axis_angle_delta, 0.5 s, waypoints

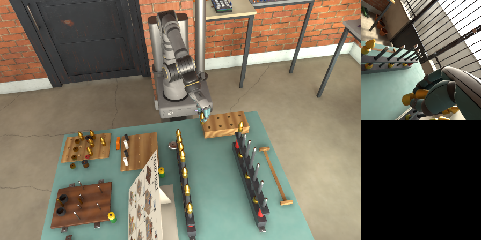R 475 78 280, 14 -7 -99, 89 45 10, 7, tips 13 29 104, 19 49 105, 6 49 105. Base. Camera 1213 -54 1070, -68 4 -73, 11 99 -5

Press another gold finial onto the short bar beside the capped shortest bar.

position: 3.4 13.2 -3.1; rotation: 0.00 -0.03 1.00 10.5; gripper: 0.0; thumb: 0.0 0.8 -0.2; index: -0.1 -0.4 -0.1; middle: -0.1 -0.4 -0.2
base: 0.0 -0.1 0.0
